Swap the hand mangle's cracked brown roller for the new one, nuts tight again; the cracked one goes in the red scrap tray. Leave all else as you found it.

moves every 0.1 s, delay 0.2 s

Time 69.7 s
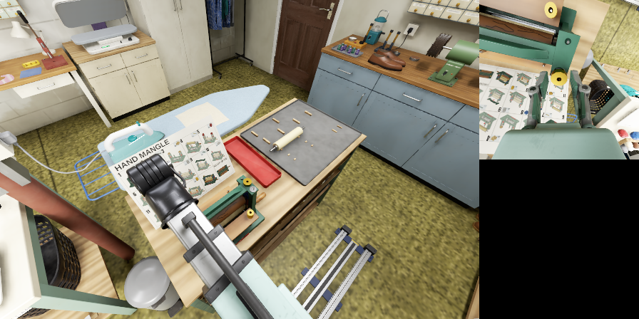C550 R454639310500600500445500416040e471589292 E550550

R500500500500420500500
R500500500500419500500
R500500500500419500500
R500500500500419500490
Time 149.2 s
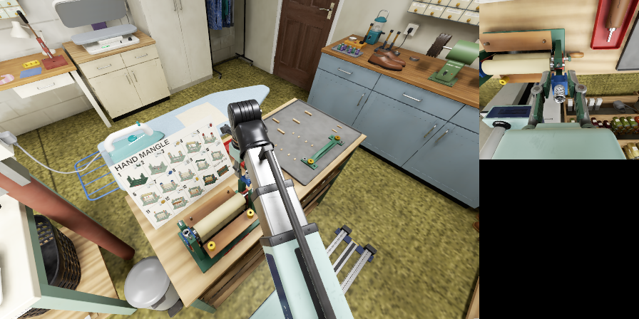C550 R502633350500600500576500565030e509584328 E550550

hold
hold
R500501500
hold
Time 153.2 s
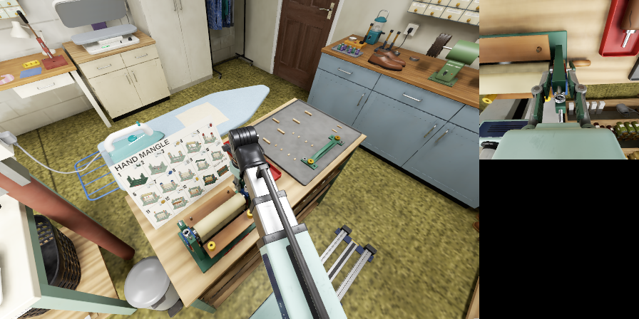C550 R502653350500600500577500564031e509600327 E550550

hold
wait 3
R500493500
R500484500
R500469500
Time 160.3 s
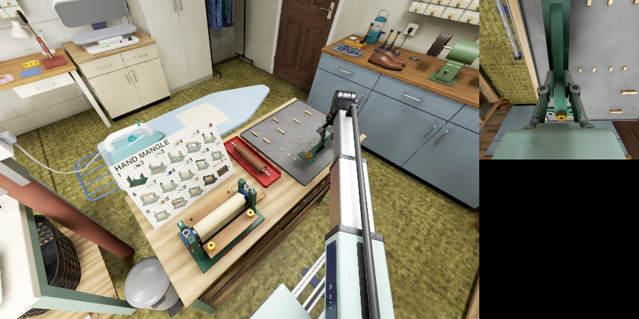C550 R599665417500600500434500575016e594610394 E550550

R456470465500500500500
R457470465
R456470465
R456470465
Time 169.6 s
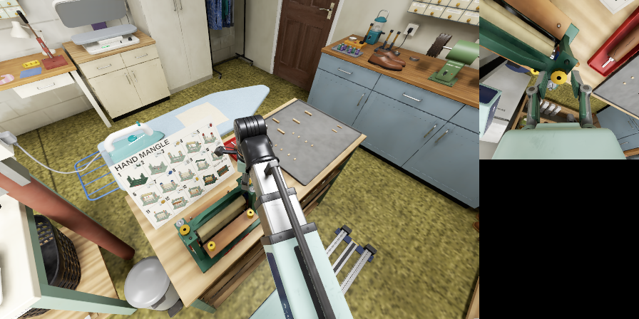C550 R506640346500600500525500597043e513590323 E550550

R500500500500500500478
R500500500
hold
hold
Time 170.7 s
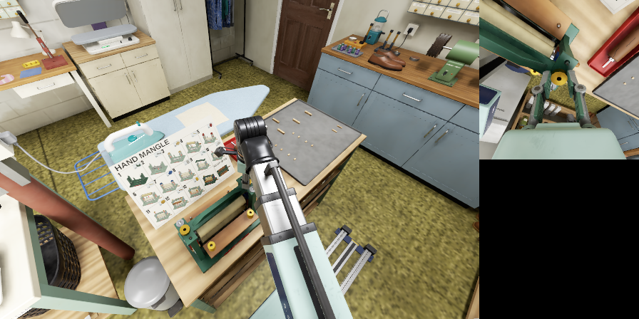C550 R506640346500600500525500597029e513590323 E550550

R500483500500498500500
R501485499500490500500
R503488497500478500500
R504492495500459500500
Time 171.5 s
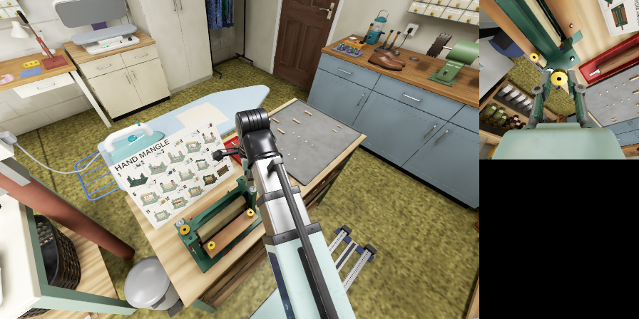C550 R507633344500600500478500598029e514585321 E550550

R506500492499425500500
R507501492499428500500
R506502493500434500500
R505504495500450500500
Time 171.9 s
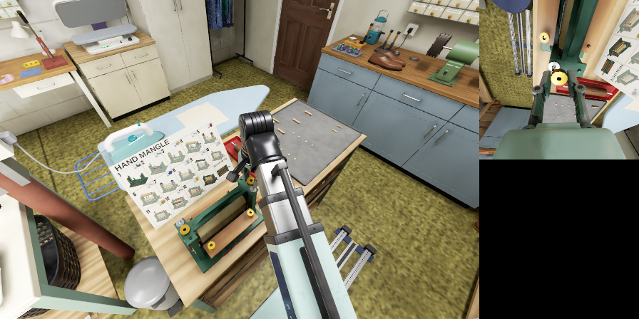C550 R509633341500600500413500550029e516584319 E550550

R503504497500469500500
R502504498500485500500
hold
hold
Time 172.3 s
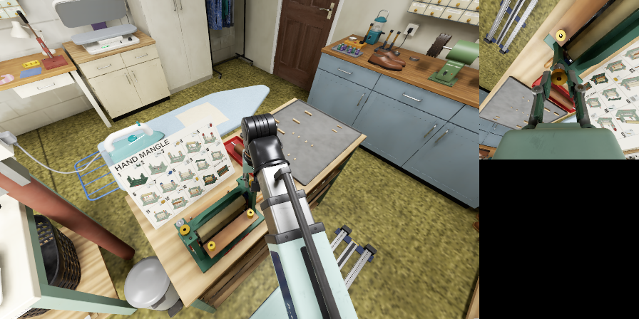C550 R511634340500600500400500501029e517585317 E550550

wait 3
R500501500
R500503501
R500505501
R500506500
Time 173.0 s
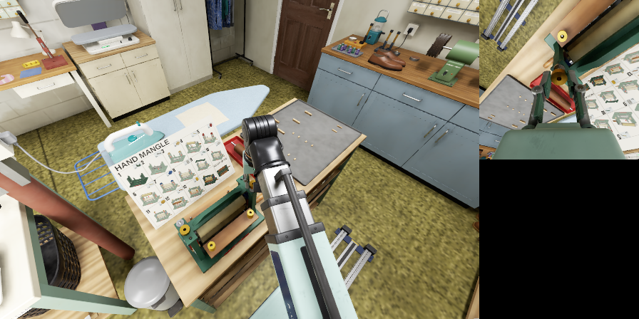C550 R511635340500600500400500496029e517586317 E550550

R500507500
R500507500
R500507500
hold
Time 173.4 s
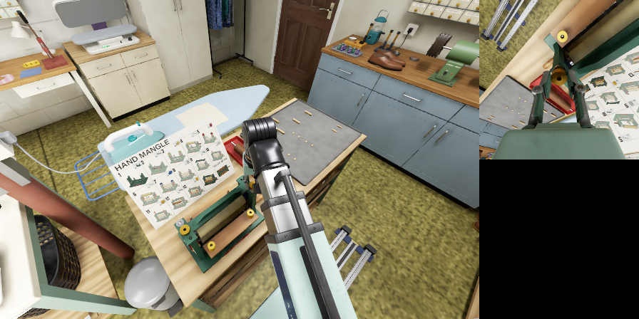C550 R511637340500600500400500496029e517588317 E550550

hold
hold
R500501500500524500500
R500501500500549500500
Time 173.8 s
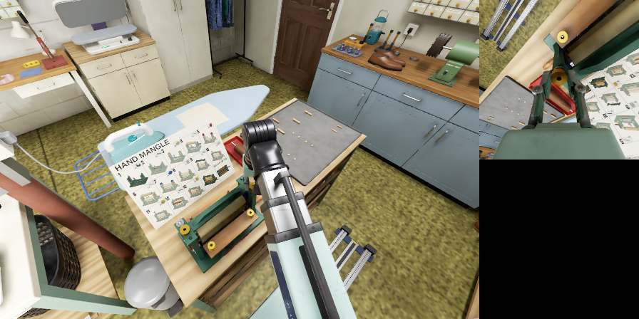C550 R511638340500600500400500496029e517589317 E550550

R500501500500571500500
R500501500500578500500
R500501500500581500500
R500501500500581500500
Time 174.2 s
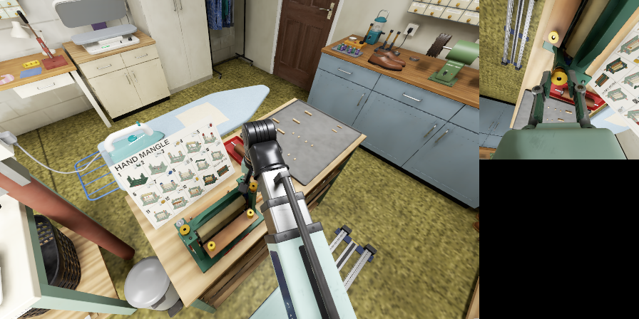C550 R511638340500600500411500545029e517589317 E550550

R500501500500581500500
R500501500500581500500
R500501500500581500500
R500501500500581500500
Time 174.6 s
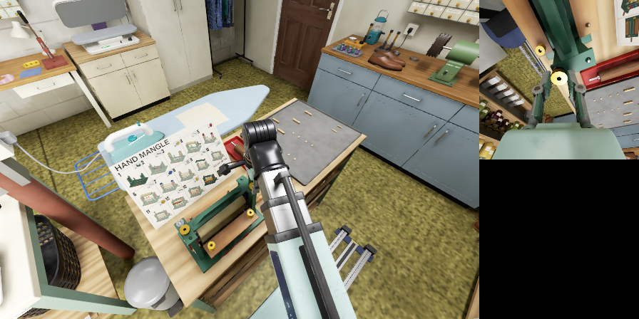C550 R511638340500600500469500595029e517589317 E550550

R500501500500581500500
R500501500500581500500
R500501500500581499500
R500501500500581499500
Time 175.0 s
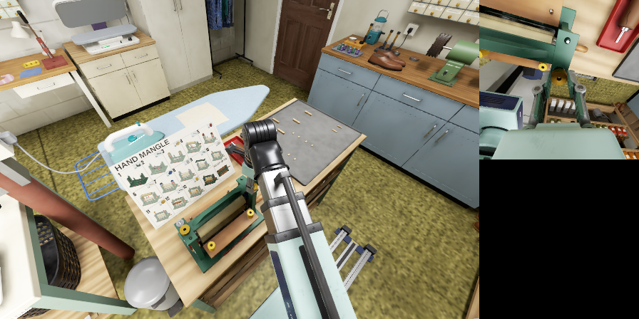C550 R511638340500600500564500577029e517589317 E550550

R500501500500581500500
R500501500500581500500
R500501500500580500500
R500501500500580500500
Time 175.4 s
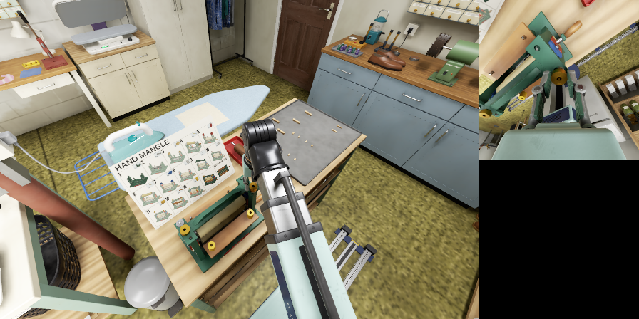C550 R511638340500600500600500497029e517589317 E550550

R500501500500581500500
R500501500500581499500
R500501500500581499500
R500501500500581500500
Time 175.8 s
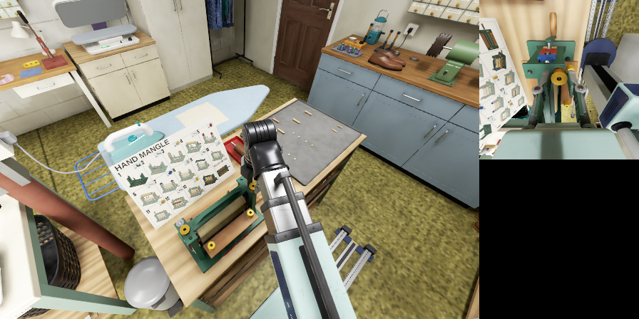C550 R511638340500600500560500420029e517589317 E550550

R500501500500581500500
R500501500500581500500
R500501500500581500500
R500501500500573500510
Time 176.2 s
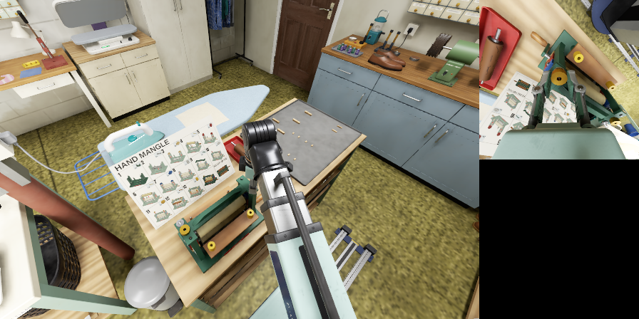C550 R511638340500600500486500401029e517589317 E550550

R500501500500531500500
R500501500500482500500
R500501500500443500500
R500500500500426500500
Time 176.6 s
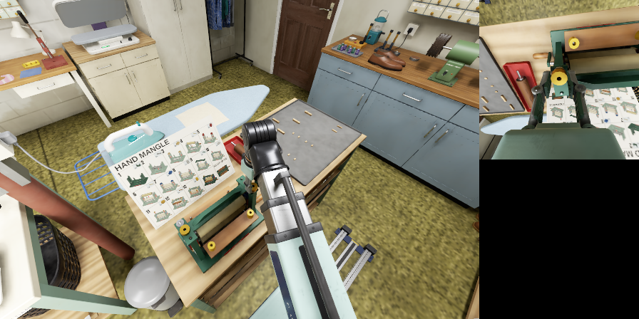C550 R511639340500600500422500438033e517589317 E550550

R500500500500421500500
R500500500500420500500
R500500500500419500500
R500500500500419500500
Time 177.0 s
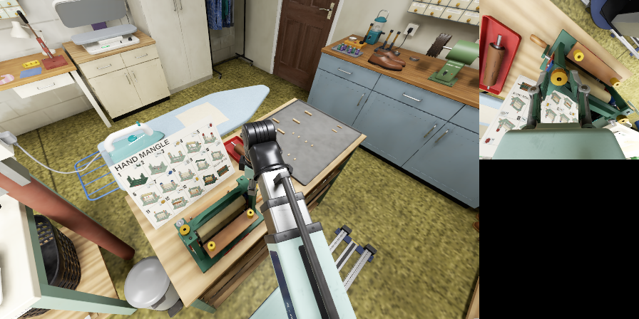C550 R511639340500600500488500401039e517589317 E550550

R500500500500419500500
R500500500500420500500
R500500500500420500500
R500500500500419500500
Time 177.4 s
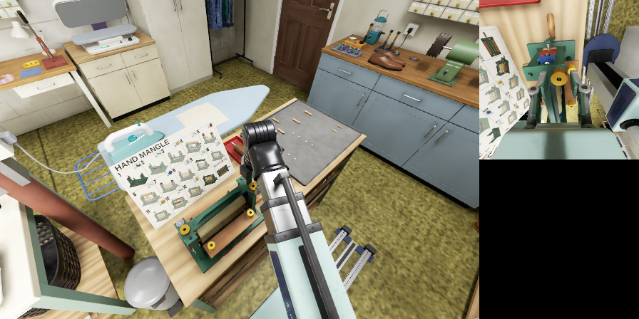C550 R511639340500600500571500429039e517589316 E550550

R500500500500419500500
R500500500500419500500
R500500500500419500500
R500500500500419500500
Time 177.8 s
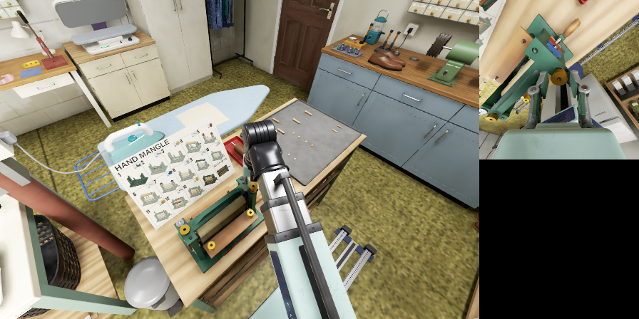C550 R511639340500600500599500511039e517589316 E550550

R500500500500419499500
R500500500500420499500
R500500500500420499500
R500500500500419500500
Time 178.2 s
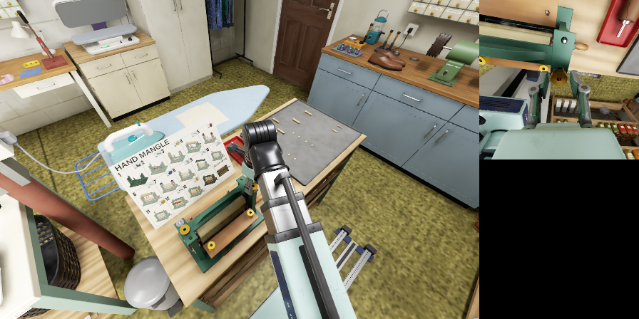C550 R511639340500600500553500585039e518589316 E550550

R500500500499419500500
R500500500499419500500
R500500500500419500500
R500500500500419500500
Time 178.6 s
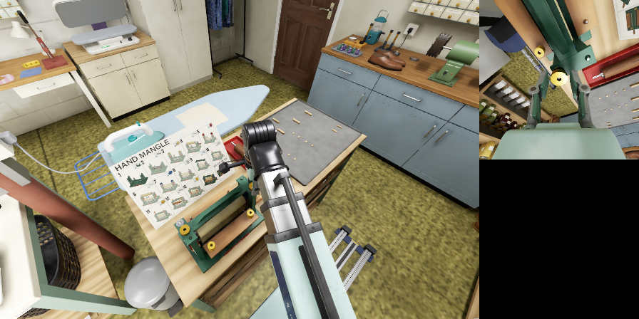C550 R511639340500600500467500594039e517589317 E550550

R500500500500419500500
R500500500500424500500
R500500500500444500500
hold
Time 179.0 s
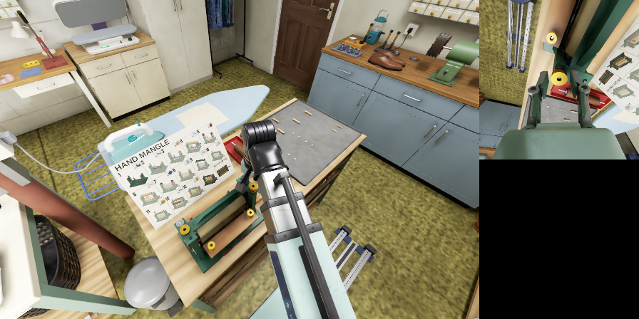C550 R511639340500600500410500543039e517589317 E550550

hold
hold
hold
hold
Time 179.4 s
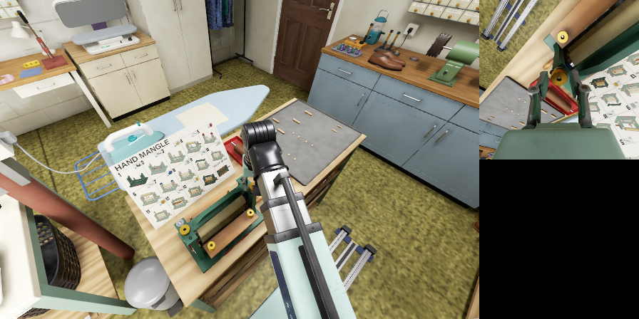C550 R511639340500600500400500495039e517589316 E550550

R500500500500525500482
R500500500500550500500
R500500500500571500500
R500501500500578500500
R500501500500580500500
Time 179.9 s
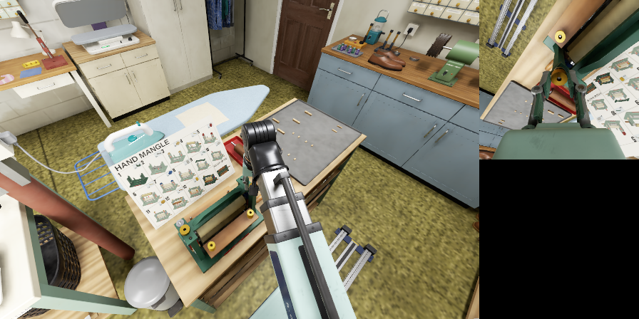C550 R511639340500600500401500516029e517589316 E550550

R500501500500580500500
R500501500500581500500
R500501500500581500500
R500501500500581500500
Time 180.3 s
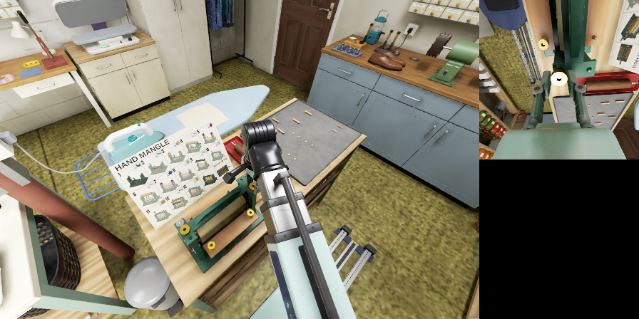C550 R511639340500600500449500586029e517589317 E550550

R500501500500581500500
R500501500500581500500
R500501500500581500500
R500501500500581499500
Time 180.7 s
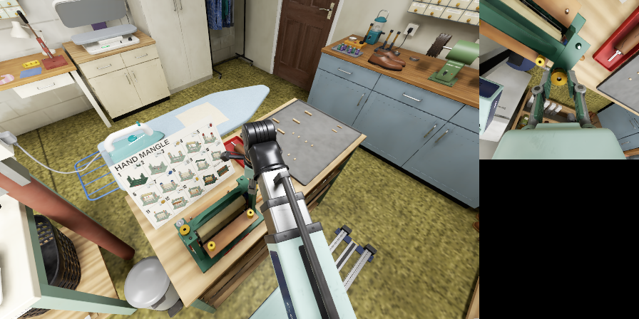C550 R511639340500600500535500594029e517589317 E550550

R500501500500581499500
R500501500500581499500
R500501500501580499500
R500501500501580499500
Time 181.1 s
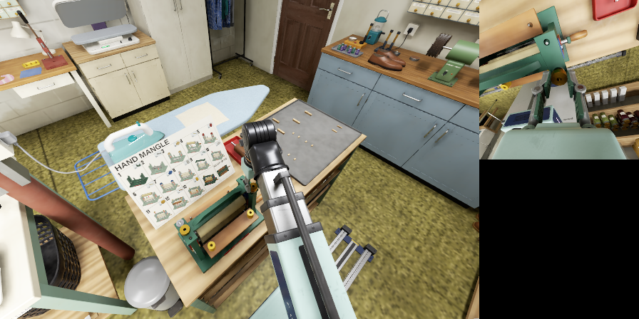C550 R511639340500600500595500530029e517589317 E550550

R500501500500581500500
R500501500500581500500
R500501500500581500500
R500501500500581500500
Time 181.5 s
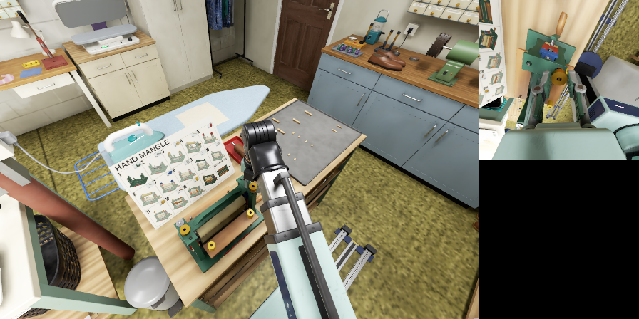C550 R511639340500600500583500445029e517589317 E550550

R500501500500581500500
R500501500500581500500
R500501500500581500500
R500501500500581500500
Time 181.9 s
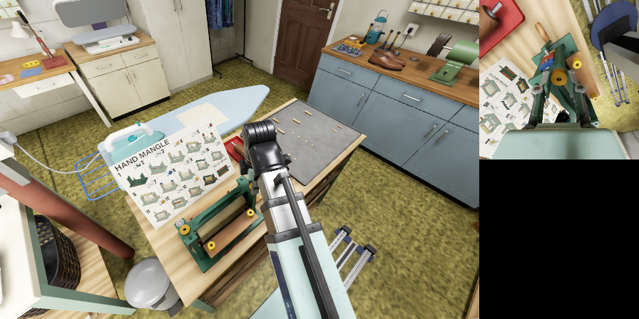C550 R511639340500600500519500402029e517589317 E550550

R500501500500573500510
R500501500500531500500
R500500500500482500500
R500500500500443500500
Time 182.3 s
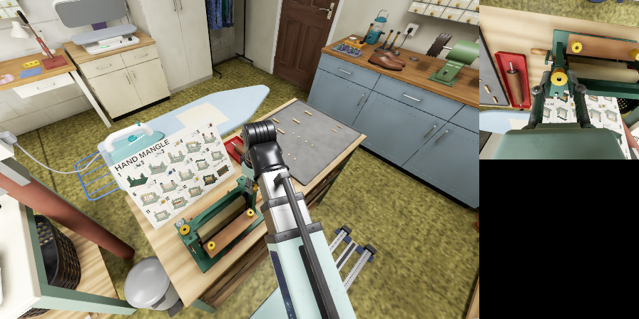C550 R511639340500600500428500431029e517589317 E550550

R500500500500426500500
R500500500500421500500
R500500500500420500500
R500500500500419500500
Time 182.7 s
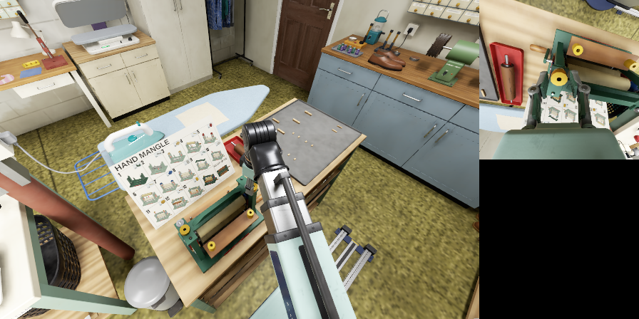C550 R511639340500600500456500410039e517590317 E550550

R500500500500419500500
R500500501500419500500
R500500500500419500500
R500500500500419500500
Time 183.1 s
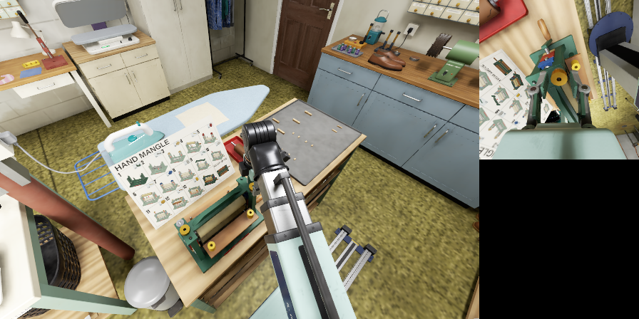C550 R511639340500600500543500410039e517590317 E550550

R500500500500419500500
R500500500500420500500
R500500500500420500500
R500500500500420500500
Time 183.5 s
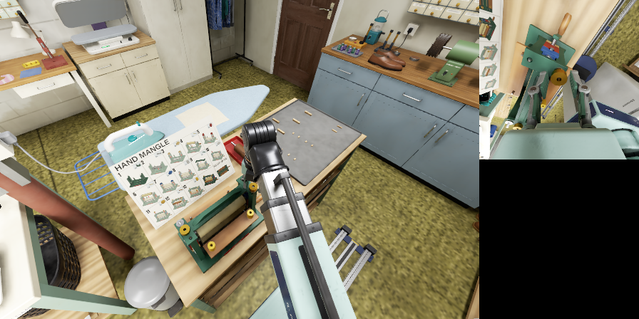C550 R511639340500600500597500478039e517590316 E550550

R500500500500419500500
R500500500500419500500
R500500500500419500500
R500500500500419500500
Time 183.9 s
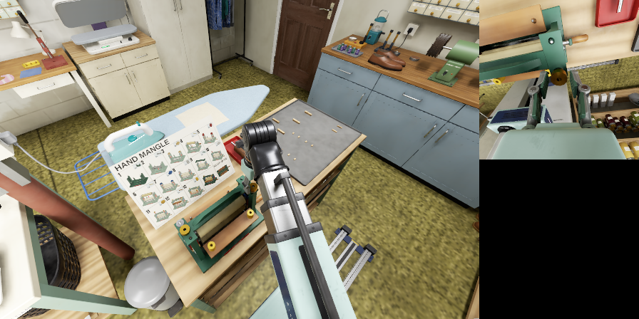C550 R511639340500600500578500562039e518590317 E550550

R500500500500419500500
R500500500500419500500
R500500500500419500500
R500500500500419500500
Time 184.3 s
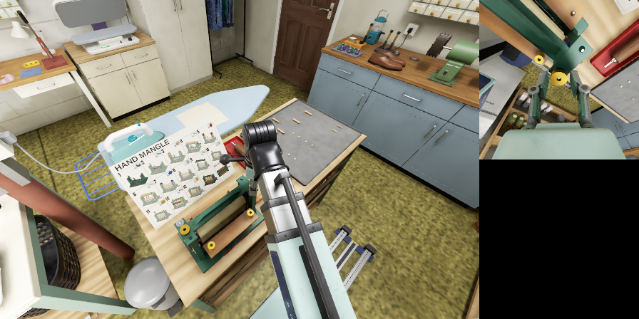C550 R511639340500600500500500600039e518590317 E550550

R500500500500420500500
R500500500500420500500
R500500500500424500500
R500500500500444500500
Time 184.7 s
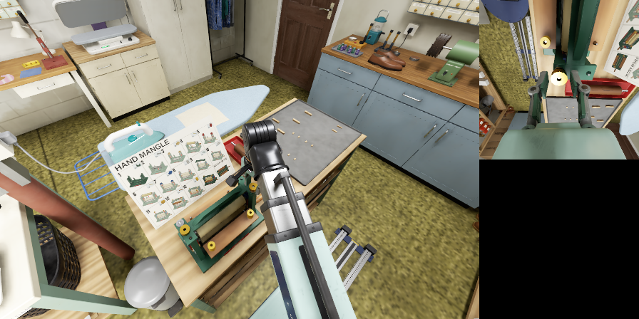C550 R511639340500600500429500570039e517590317 E550550

R500500500500468500500
hold
hold
hold
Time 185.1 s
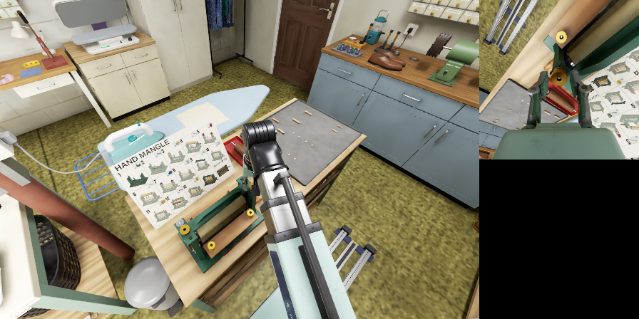C550 R511639340500600500400500498039e517590317 E550550

hold
R500500500500525500482
R500500500500550500500
R500500500500571500500
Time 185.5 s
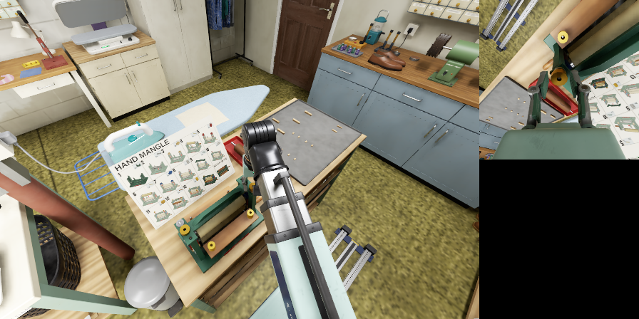C550 R511639340500600500400500495039e517590317 E550550

R500500500500578500500
R500500500500580500500
R500500500500580500500
R500500500500581499500
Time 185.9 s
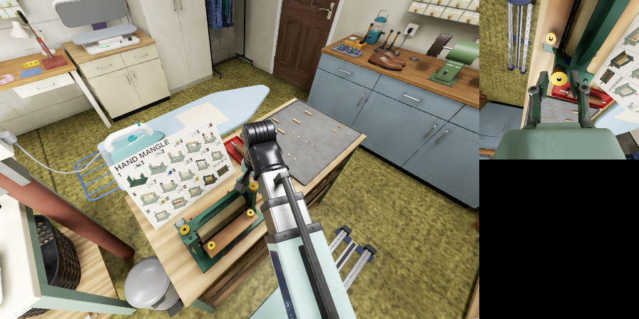C550 R511639340500600500417500555039e517590317 E550550

R500500500500581499500
R500500500500581499500
R500500500500581500500
R500500500500581500500
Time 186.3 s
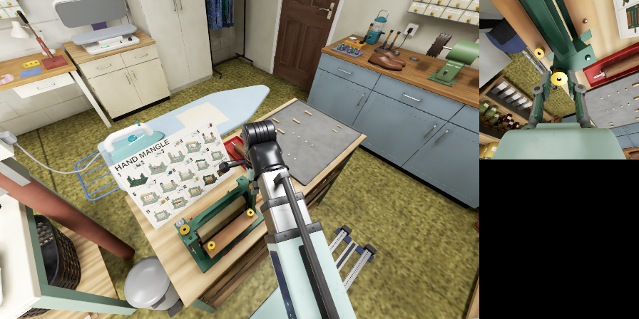C550 R511639340500600500491500600029e517590317 E550550

R500500500500581500500
R500500500500581500500
R500500500500581500500
R500500500500581500500
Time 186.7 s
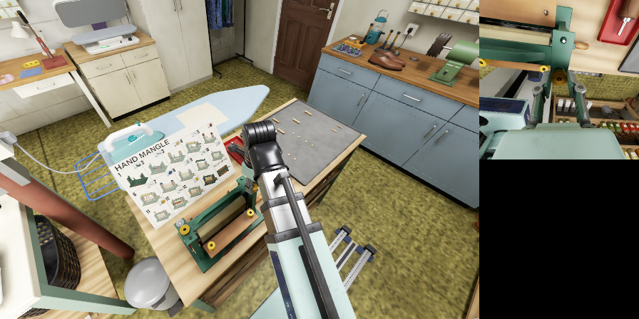C550 R511639340500600500564500577029e517590317 E550550

R500500501500581499500
R500500501500580499500
R500500501500580499500
R500500500500581499500
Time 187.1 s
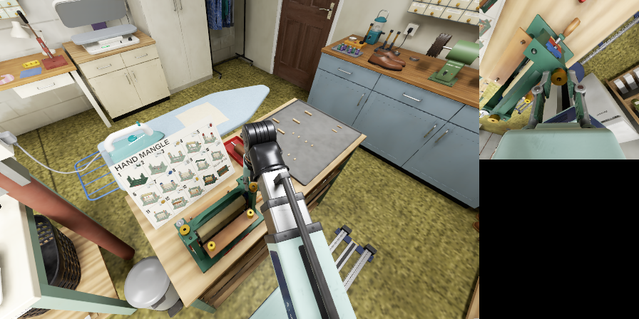C550 R511639340500600500599500486029e517590317 E550550

R500500500500581499500
R500500500500581499500
R500500500500581500500
R500500500500581500500
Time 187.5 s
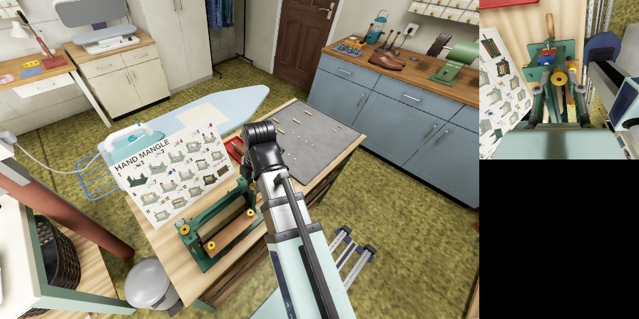C550 R511639340500600500560500420029e517590317 E550550

R500500500500581500500
R500500500500581500500
R500500500500573500510
R500500500500531500500
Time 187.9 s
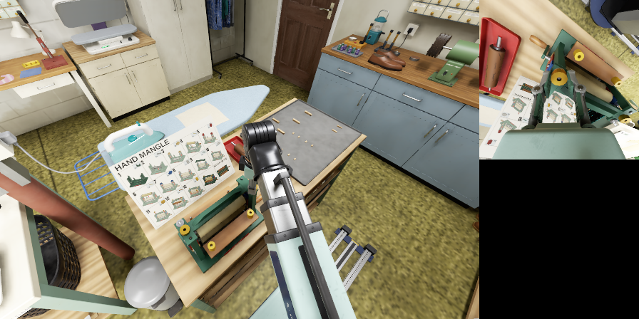C550 R511639340500600500464500407029e517590317 E550550

R500500500500482500500
R500500500500443500500
R500500500500426500500
R500500500500421500500
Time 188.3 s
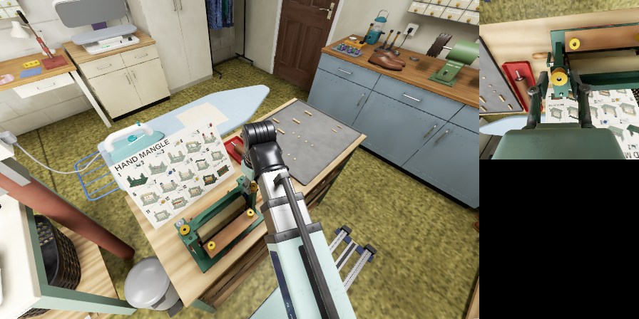C550 R511639340500600500422500438039e517590317 E550550

R500500500500420500500
R500500500500419500500
R500500500500419500500
R500500500500419500500
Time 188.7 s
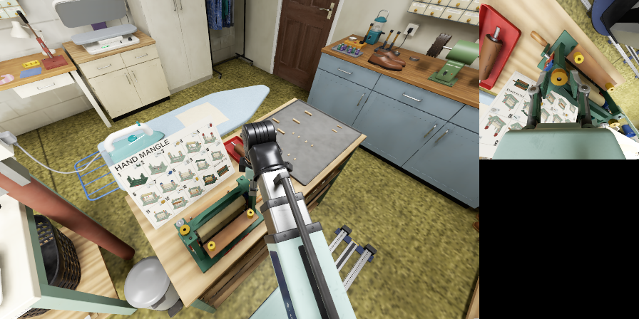C550 R511639340500600500499500400039e517590317 E550550

R500500500500420500500
R500500500500420500500
R500500500500419500500
R500500500500419500500
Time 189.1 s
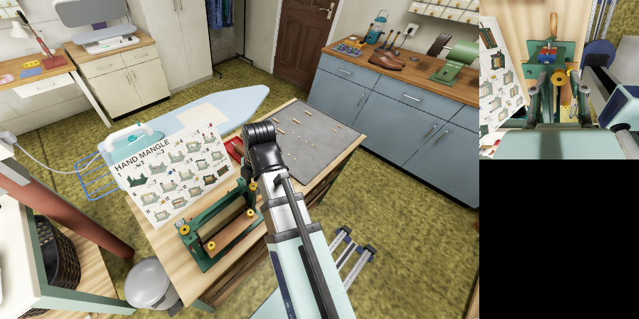C550 R511639340500600500578500437039e517590317 E550550

R500500500500419500500
R500500500500419500500
R500500500500419500500
R500500500500419500500
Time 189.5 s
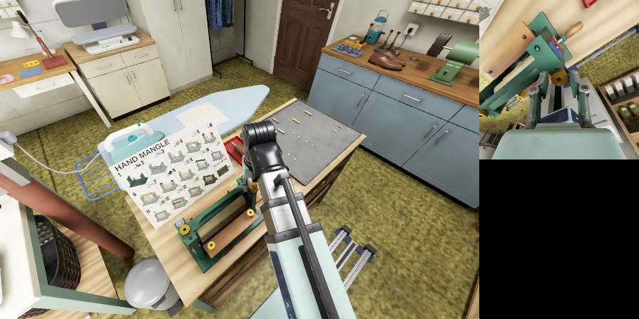C550 R511639340500600500598500522039e517590316 E550550

R500500500500420500500
R500500500500420499500
R500500500500419499500
R500500500500419500500
